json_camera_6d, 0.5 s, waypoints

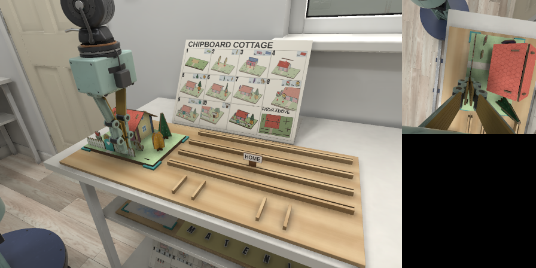R -212 29 671, 6 88 47, 46 -45 77, 2. Base. Camera 382, -6 -88 -47
{"arm": {"position": [-0.212, 0.029, 0.671], "rotation": [-0.887, -0.174, 0.428, 0.458, -0.446, 0.769], "gripper": 0.002}, "base": [0.000, 0.000, 0.000]}

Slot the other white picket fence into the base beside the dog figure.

{"arm": {"position": [-0.212, 0.027, 0.670], "rotation": [-0.887, -0.171, 0.430, 0.459, -0.447, 0.768], "gripper": 0.017}, "base": [0.000, 0.000, 0.000]}
